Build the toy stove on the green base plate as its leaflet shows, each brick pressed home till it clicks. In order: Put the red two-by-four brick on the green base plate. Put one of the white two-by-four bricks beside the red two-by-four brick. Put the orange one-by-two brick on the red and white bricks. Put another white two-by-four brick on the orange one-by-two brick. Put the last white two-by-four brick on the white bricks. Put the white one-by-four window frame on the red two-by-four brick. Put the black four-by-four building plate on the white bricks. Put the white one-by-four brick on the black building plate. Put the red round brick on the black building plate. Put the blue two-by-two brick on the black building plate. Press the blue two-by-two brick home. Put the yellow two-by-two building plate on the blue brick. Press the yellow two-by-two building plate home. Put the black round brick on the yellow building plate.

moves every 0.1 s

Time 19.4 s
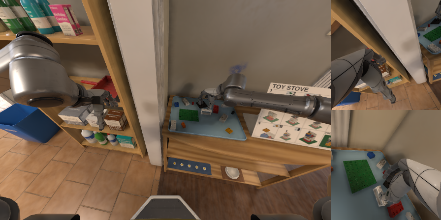C545 R562619378501600499448501586043t514521634i526580635m507580636r489543572e635556293 L442582323500600500499500400104t509510633i525388635m506387635r489387631e357549288

R536493512500471501500
R536494512500471501500
R536497512500471500500
R534499511500472500500
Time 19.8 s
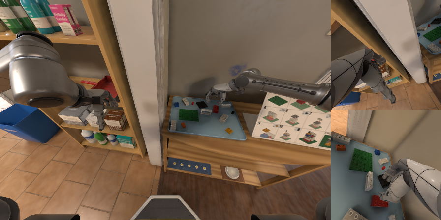C545 R576618382501600500421501562043t514521634i526580635m507580636r489543572e636549292 L442582323500600500499500400104t509510633i525388635m506387635r489387631e357549288

R529502509500476500500
R524504507500481500500
R516508504500488500500
R510508502500494500500
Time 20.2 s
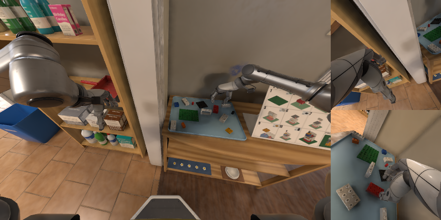C545 R586620386499600500407499537043t514521634i526580635m507580636r489543572e633554296 L442582323500600500499500400104t509510633i525388635m506387635r489387631e357549288

R504506500
hold
hold
R500499499
R500500499
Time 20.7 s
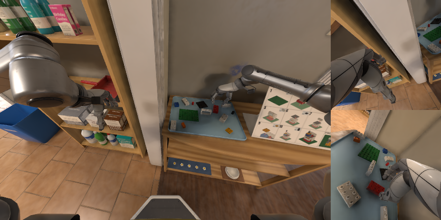C545 R587622386500600500407500537043t514521634i526580635m507580636r489543572e632555296 L442582323500600500499500400104t509510633i525388635m506387635r489387631e357549288

R500505499500499500500
R499511498
R499515496500499500500
R499516496
